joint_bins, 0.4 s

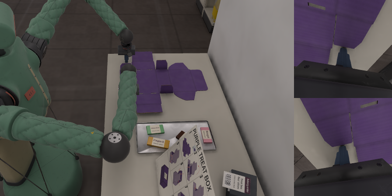R joints 90 15 -95 110 87 -93 -4, 611 126 13, 2 -14 -99, 99 15 0, 0. L joints -20 111 4 126 90 -71 -40, 550 524 13, -2 14 -99, -99 -15 0, 0. Torso joints 517. Base. Camera 728 -913 1103, -1 71 -71, 100 6 5

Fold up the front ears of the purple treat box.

131 124 130 126 131 126 130 1 127 132 133 131 132 127 132 0 131 128 128 128
